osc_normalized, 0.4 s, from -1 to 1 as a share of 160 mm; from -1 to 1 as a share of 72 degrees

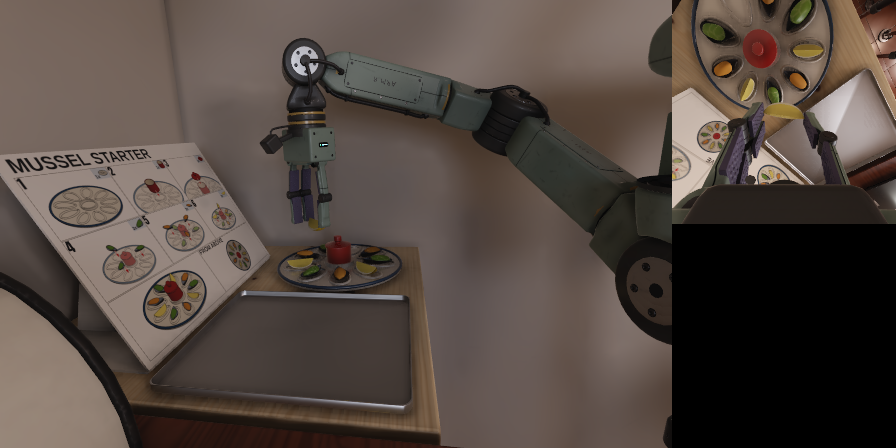R 686 -206 132, 0 0 -100, -76 65 0, 51. Base. Camera 527 411 270, 18 -95 -24, -98 -18 -5

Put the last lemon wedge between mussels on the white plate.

[-0.129, -0.646, -0.006, 0.002, -0.003, -0.438, 0.16, 0.000, 0.000, 0.000]
